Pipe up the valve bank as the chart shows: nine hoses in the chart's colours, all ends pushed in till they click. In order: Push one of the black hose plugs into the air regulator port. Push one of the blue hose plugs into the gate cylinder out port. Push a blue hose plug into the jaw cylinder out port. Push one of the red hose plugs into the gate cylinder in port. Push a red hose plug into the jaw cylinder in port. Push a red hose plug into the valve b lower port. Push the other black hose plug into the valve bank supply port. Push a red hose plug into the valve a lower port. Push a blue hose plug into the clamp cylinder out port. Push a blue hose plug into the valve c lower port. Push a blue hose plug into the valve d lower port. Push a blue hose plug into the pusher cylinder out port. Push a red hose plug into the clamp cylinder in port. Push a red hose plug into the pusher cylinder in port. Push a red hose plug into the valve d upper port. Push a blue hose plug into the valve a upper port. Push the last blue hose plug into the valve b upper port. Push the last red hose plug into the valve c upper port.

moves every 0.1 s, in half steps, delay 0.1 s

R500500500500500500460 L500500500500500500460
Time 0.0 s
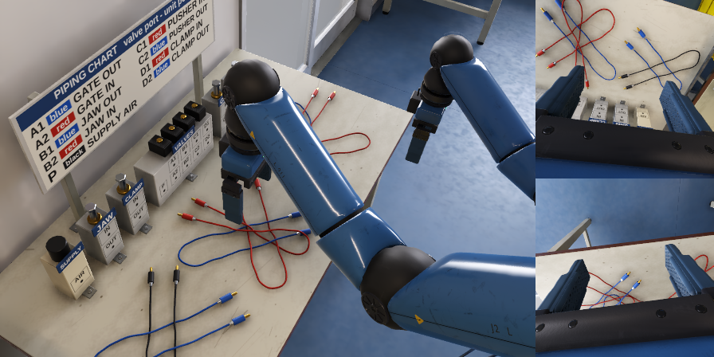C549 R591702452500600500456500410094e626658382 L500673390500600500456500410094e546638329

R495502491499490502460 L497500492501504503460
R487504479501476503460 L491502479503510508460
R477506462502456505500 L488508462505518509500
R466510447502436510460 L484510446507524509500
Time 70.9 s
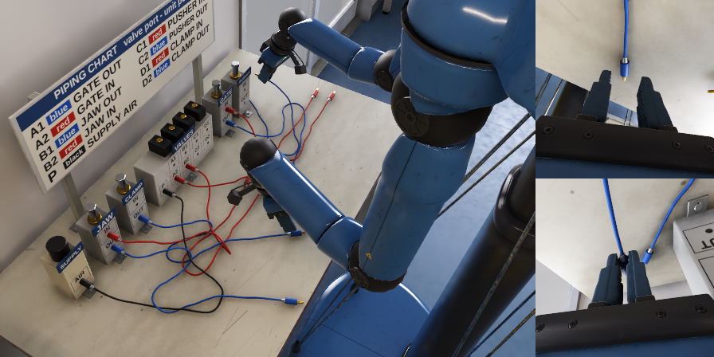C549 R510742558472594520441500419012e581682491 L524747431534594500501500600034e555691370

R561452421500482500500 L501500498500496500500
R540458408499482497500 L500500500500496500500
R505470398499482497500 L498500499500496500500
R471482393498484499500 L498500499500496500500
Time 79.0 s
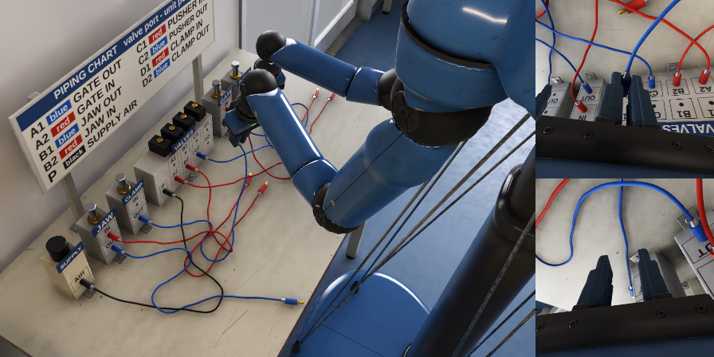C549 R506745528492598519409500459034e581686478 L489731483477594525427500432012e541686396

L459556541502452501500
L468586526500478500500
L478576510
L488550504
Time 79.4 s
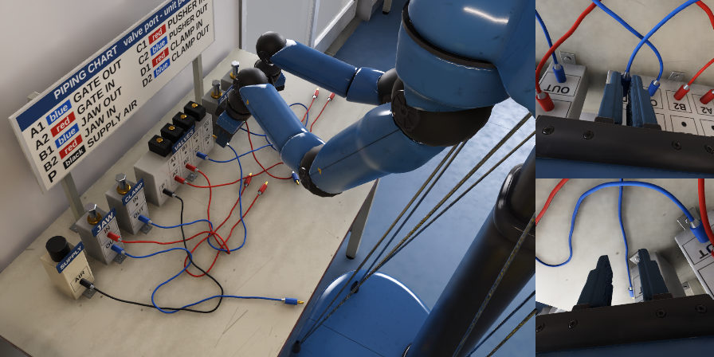C549 R506745528492598519409500458034e581686478 L481745492470594516451499413012e535679411

L496526500
hold
L503500499
hold
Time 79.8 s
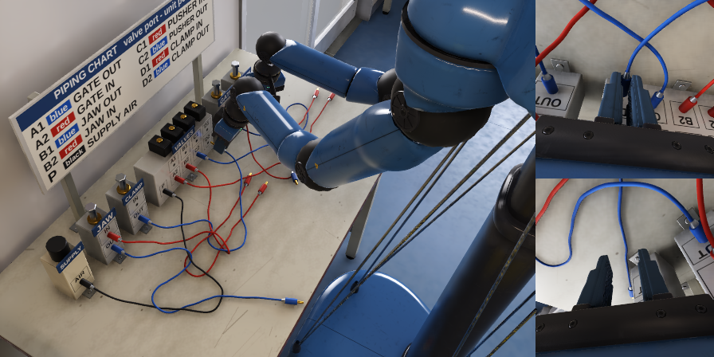C549 R506745528492598519409500458034e581686478 L480749492470594517451500413012e533677413

hold
hold
L498500499497500492500
L497500501492500484500
L497500501490500483500
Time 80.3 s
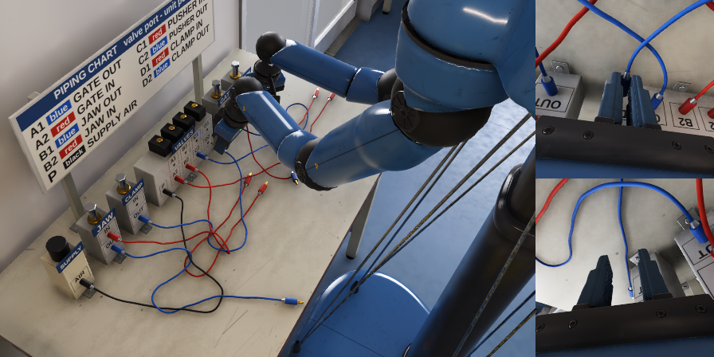C549 R506745528492598519409500458034e581686478 L480750492472595516451500413012e532676414

L497500501491500485500
L499500502493500491500
hold
hold
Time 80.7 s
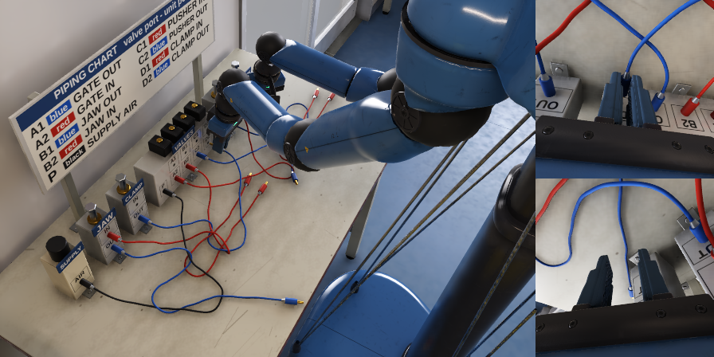C549 R506745528492598519409500458034e581686478 L479750492483598509451500413012e527670420

hold
R501508498500500500488 L493498501
R501520498500498500500 L487500505
R501528498 L484500508
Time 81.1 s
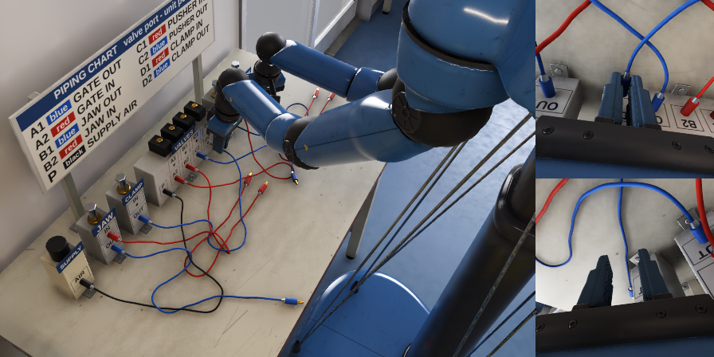C549 R506746528492598519409500458034e581686478 L478750493483598509451499413012e526669421

R500530496500498500500 L481500509
R500530496 L478496512504500502500
R501532498500498500500 L474496515505500504500
R497530501 L472496516504498506500
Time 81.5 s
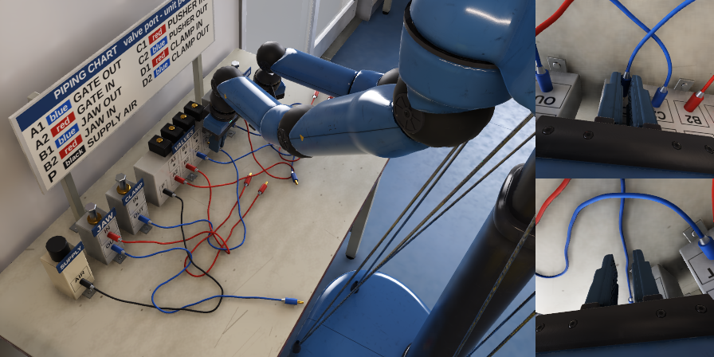C549 R506752527491598519410500457022e581685478 L476750494484598509450500413012e524666424

R494528504 L466496518
R494522504 L466494518
R494516504 L472494516505500509500
R494510504 L480496511506500507500
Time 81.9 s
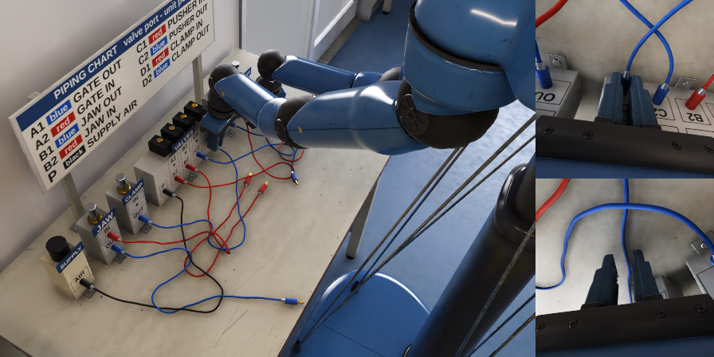C549 R507758527491598519410500456022e580685479 L476750494485599508451500413012e522663426

L489498506505500504500
L491498505
R497500501500500500478
R500500500
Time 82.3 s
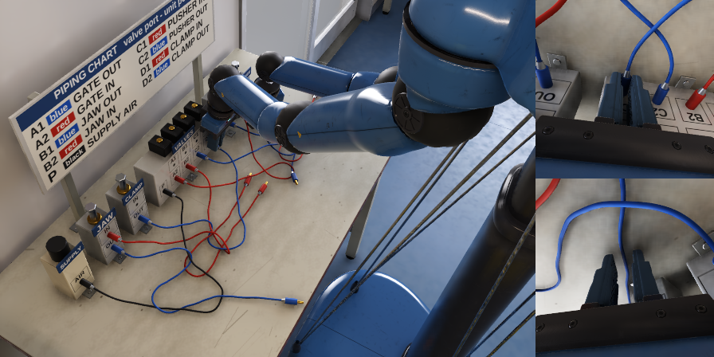C549 R506758527491598519410500456022e579685479 L476750494485599509451500413012e523665424

hold
hold
hold
hold
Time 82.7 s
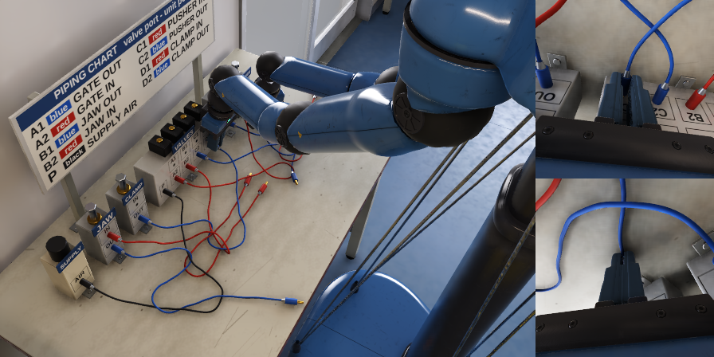C549 R506758527491598519410500456002e580685479 L476750494485598509451500413012e523665424

hold
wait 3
R497502501
hold
hold
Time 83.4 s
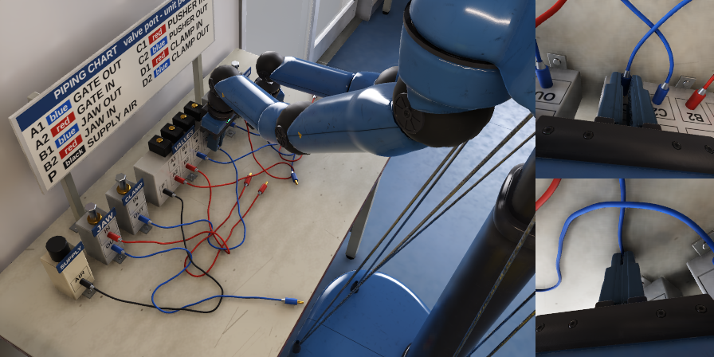C549 R506758527491598519410500456002e580685479 L476750494485598509451500413012e523665424

L497500501
L505500498
L506500496
hold
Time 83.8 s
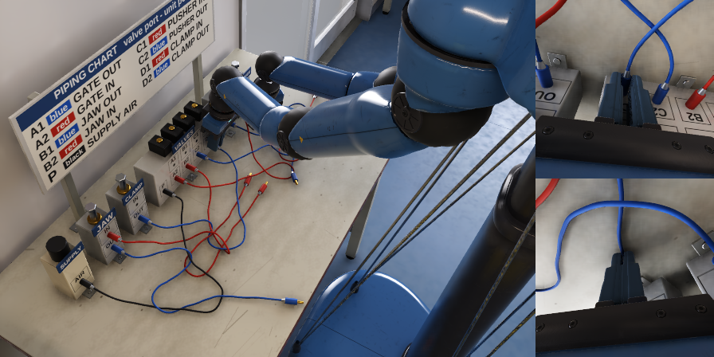C549 R505758527491598519410500456002e580685479 L476750494483598510451500413012e524667423

R500502500
hold
hold
L503502497497500497500
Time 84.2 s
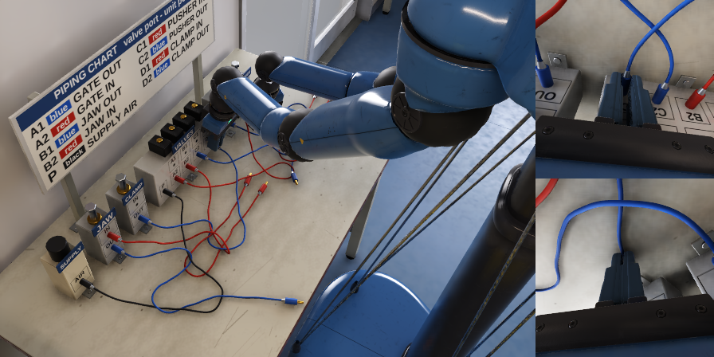C549 R505758527491598519410500456002e579685479 L476749494483598510451500413012e525668422

L500500500
L485500509
L469500517499500502500
L462498523
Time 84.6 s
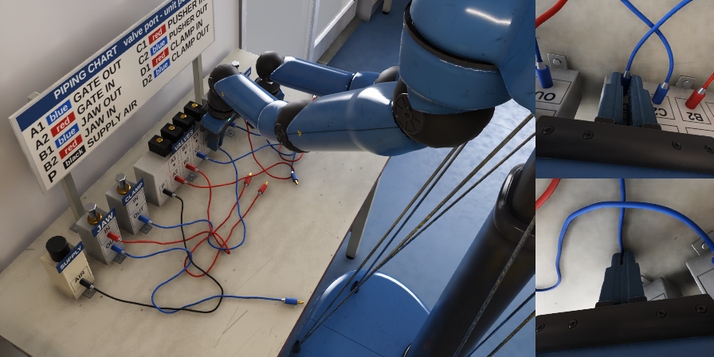C549 R506758527491598519410500456002e580685479 L476750494486599508451499413012e523664425

L460496524506500507500
L458494524
L458492522
L491508505499500497500 B500500500
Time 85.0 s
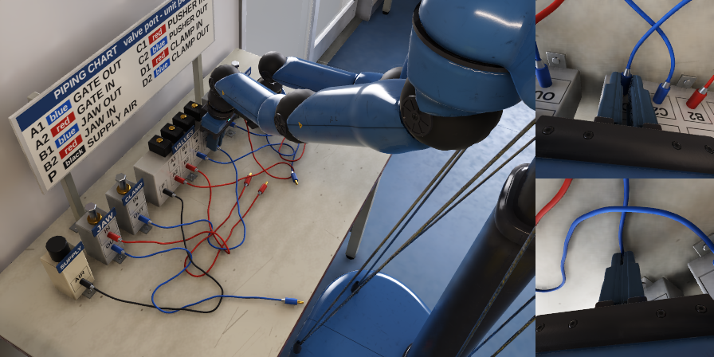C549 R507758527491598519410500456002e580685479 L475750494484598508451499413012e521661428

L491508505499500497500
hold
hold
hold
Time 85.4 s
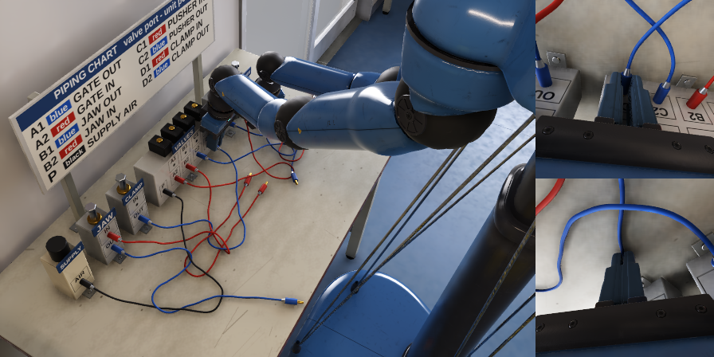C549 R506758527491598519410500456002e580685479 L475750494484598509451500413012e522663426

hold
hold
hold
hold
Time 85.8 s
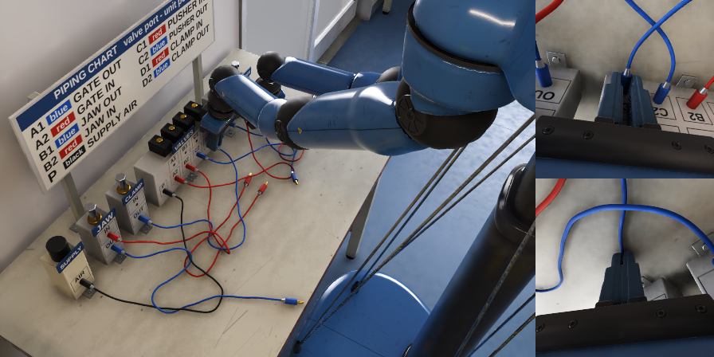C549 R506758527491598519410500456002e580685479 L475750494484598509451500413012e522663426

hold
hold
hold
hold
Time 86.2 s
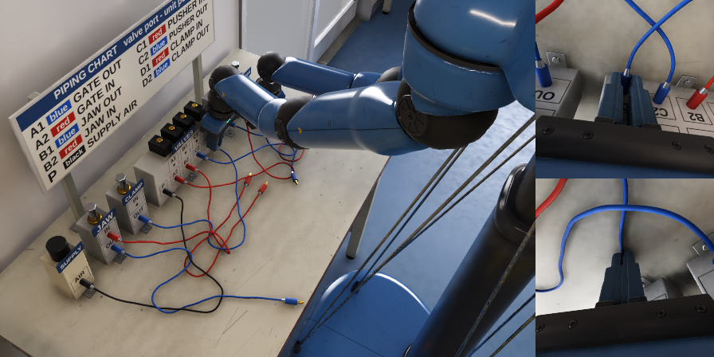C549 R506758527491598519410500456002e580685479 L475750494484598509451500413012e522663426

hold
hold
hold
hold
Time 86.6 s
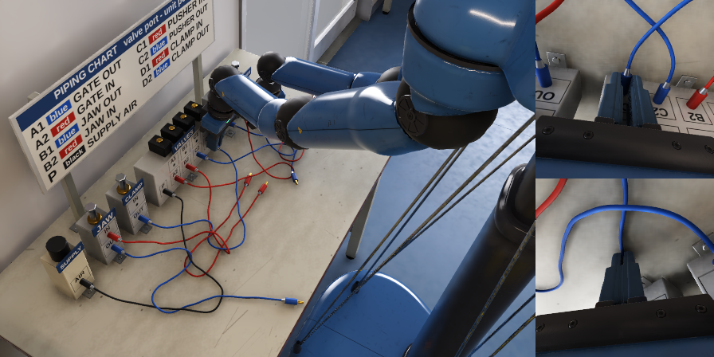C549 R506758527491598519410500456002e580685479 L475750494484598509451500413012e522663426

hold
hold
hold
hold
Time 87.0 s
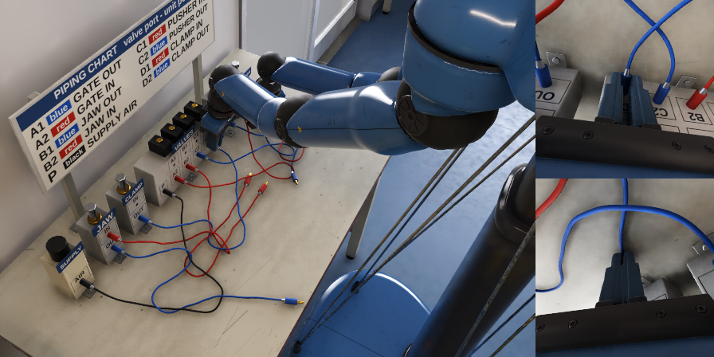C549 R506758527491598519410500456002e580685479 L475750494484598509451500413012e522662426

hold
hold
hold
hold
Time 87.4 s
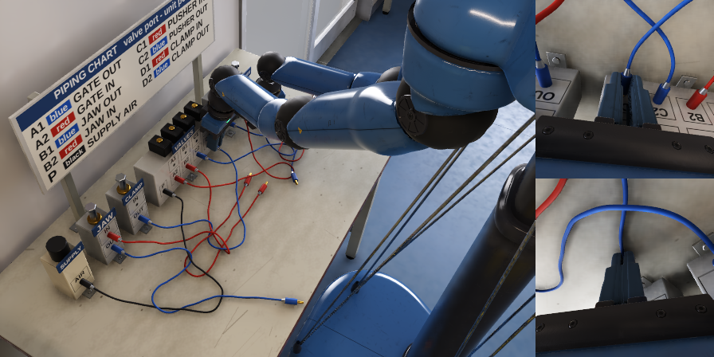C549 R506758527491598519410500456002e580685479 L475750494484598509451500413012e522663426

hold
hold
hold
hold
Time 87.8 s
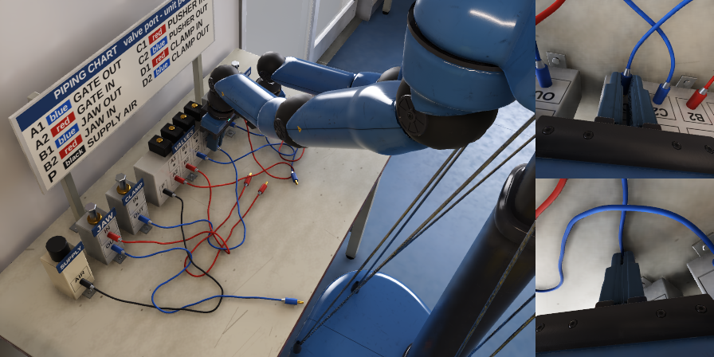C549 R506758527491598519410500456002e580685479 L475750494484598509451500413012e522662426

hold
hold
hold
hold
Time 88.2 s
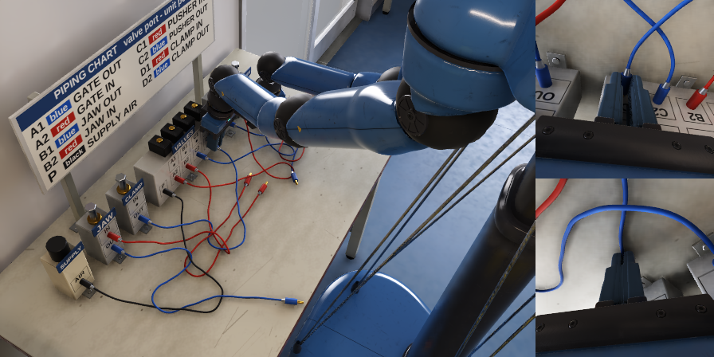C549 R506758527491598519410500456002e580685479 L475750494484598509451500413012e522662426

hold
hold
hold
hold
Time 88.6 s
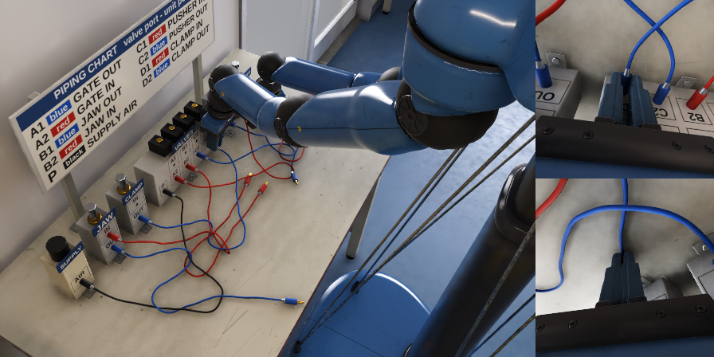C549 R506758527491598519410500456002e580685479 L475750494484598508451500413012e522662426

L491508505499500502510
L492508503501500503507
L492506503503500503500
L495506502504500506500
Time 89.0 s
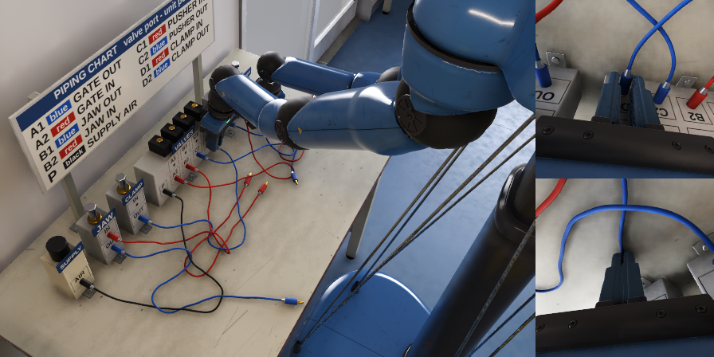C549 R506758527491598519410500456002e580685479 L475750495483598509451500413021e522663426

L500504500505500509500
L505502498505500513500
L506500496507500514500
L505498498506500511500
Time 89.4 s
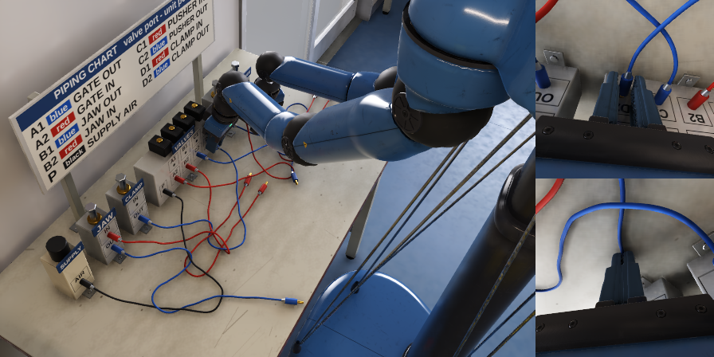C549 R506758527491598519410501456002e580685479 L475751495475596513451499413019e526669421

L503500499504500506500
hold
hold
hold
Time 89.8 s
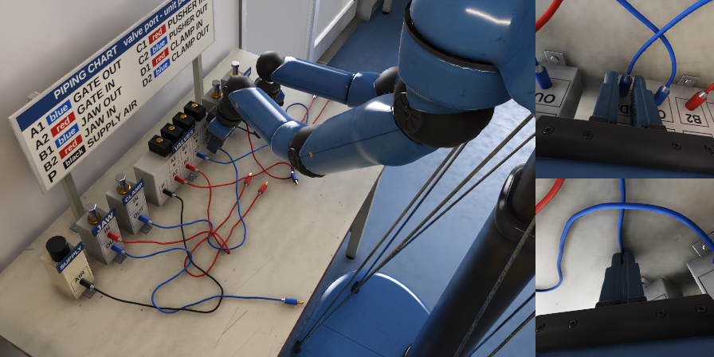C549 R506758527491598519410500456002e580685479 L476751494471594516451500413019e529673418

L505496498
L508494497501502503488
L505496498
hold
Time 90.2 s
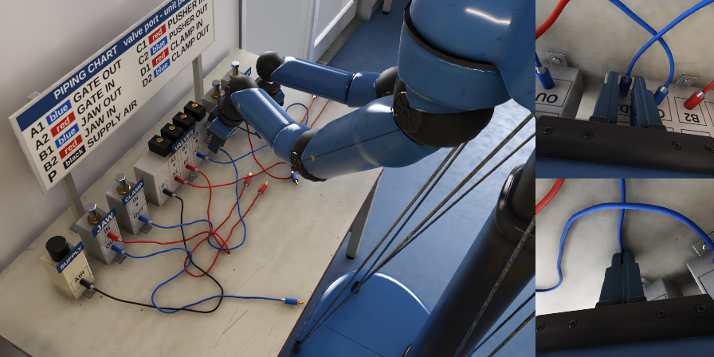C549 R506758527491598519410500456002e580685479 L477750494470594517451500413019e531674416

hold
hold
R500504500
hold
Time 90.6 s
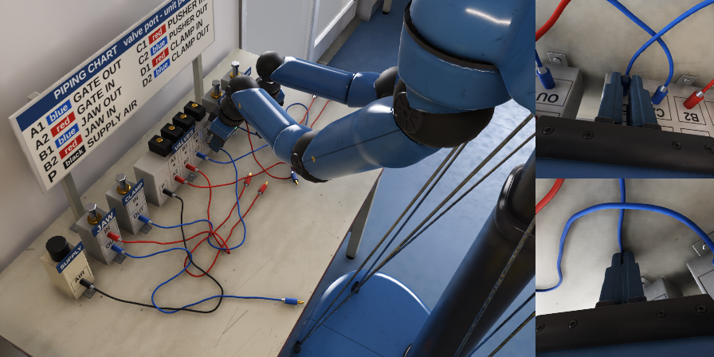C549 R506758527491598519410500456002e580685479 L477750494470594517450500413012e531674416

hold
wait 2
L497502501
hold
hold
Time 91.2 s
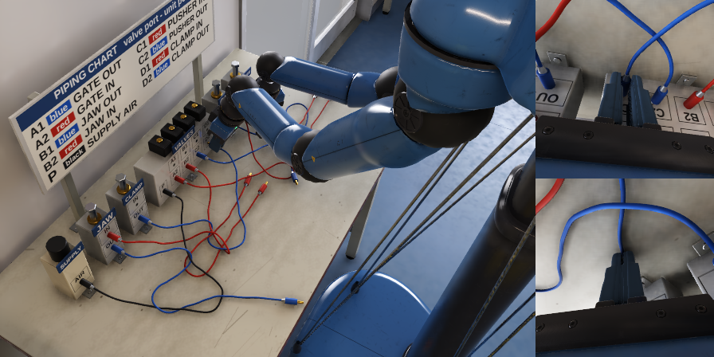C549 R506758527491598519410500456002e580685479 L477750494470594517450500413012e531674416

hold
L494502504
L489502506
L483502510501500503500
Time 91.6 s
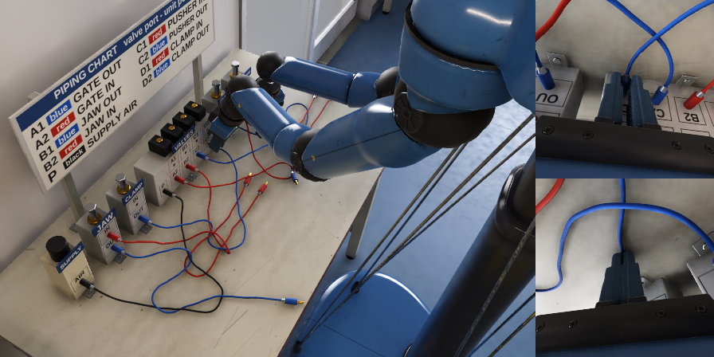C549 R506758527491598519410500456002e580685479 L477750494471594516451499413012e531674416

L477500514505500504500
L471498518
L466496520506500507500
L466492520505500509500
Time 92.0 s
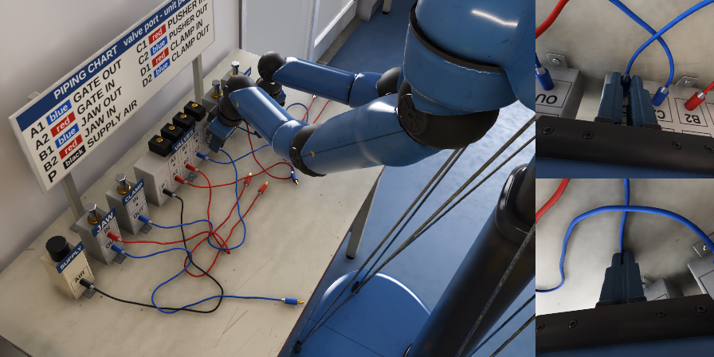C549 R507758527491598519410500456002e580685479 L476750494472595516451500413012e529672418

hold
L479494515504498506500
L488496508505498504500
L491496507
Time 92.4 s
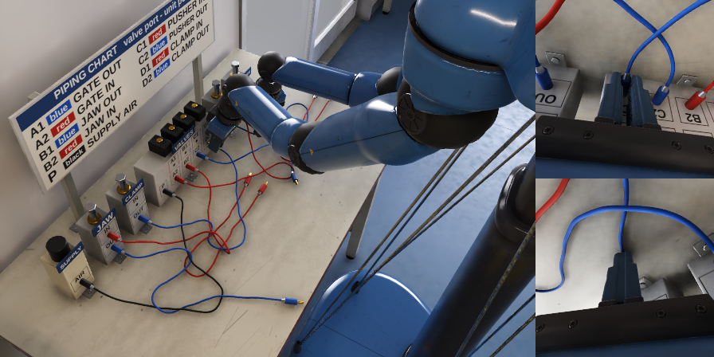C549 R507758527491598519410500456000e580685479 L476750494472595515451499413012e529672419

hold
hold
L488494508504500506500
L488492508503500508500
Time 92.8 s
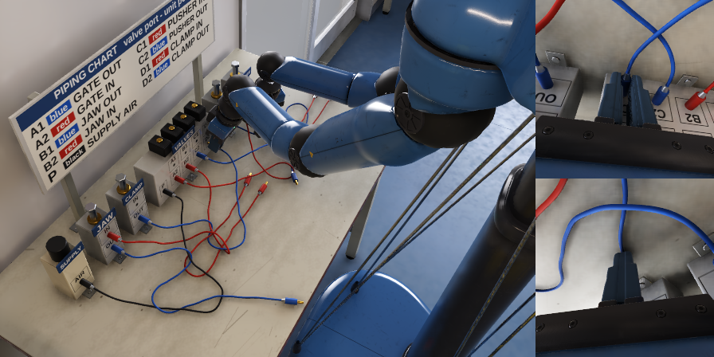C549 R506758527491598519410500456000e580685479 L476750494471594516451500413012e529673418

L485490509503500508500
L485490511504500506500
L485490511
hold
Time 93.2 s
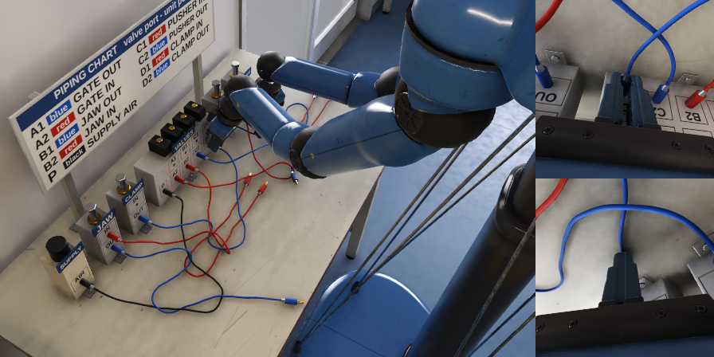C549 R506758527491598519410500456000e580685479 L476750494470594516451499413012e530673417

hold
L482488512506500507500
L479486515
L474486515505500509500
L473484517
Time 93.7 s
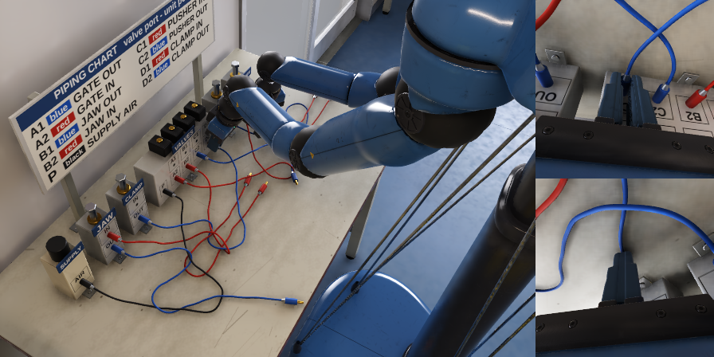C549 R506758527491598519410500456000e580685479 L475750494470594517450500413012e530673417

L477486514
L476486516
hold
L479488515
